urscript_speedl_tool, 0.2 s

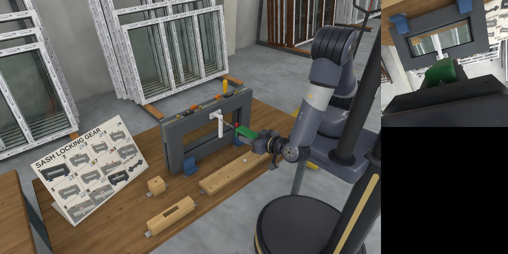R 190 620 807, -57 27 78, -80 3 -59, 42. Base. Camera 1629, -3 57 82, 100 6 0

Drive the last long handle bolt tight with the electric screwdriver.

speedl(in_tool([0.051, -0.029, 0.041, -0.03, 0.00, 0.04]), a=5)
rq_move(181)
set_base([0.000, 0.000, 0.00])
